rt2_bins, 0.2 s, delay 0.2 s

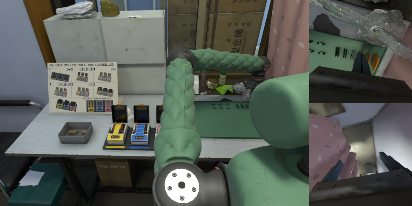R 755 -520 277, 0 0 -100, 0 -100 0, 110. L 835 -211 57, 1 1 -100, 0 -100 -1, 2. Base. Camera -219 263 726, 83 8 -56, 6 -100 -4

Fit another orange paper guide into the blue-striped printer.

0 128 128 128 128 128 128 0 126 131 144 128 128 128 255 128 128 128
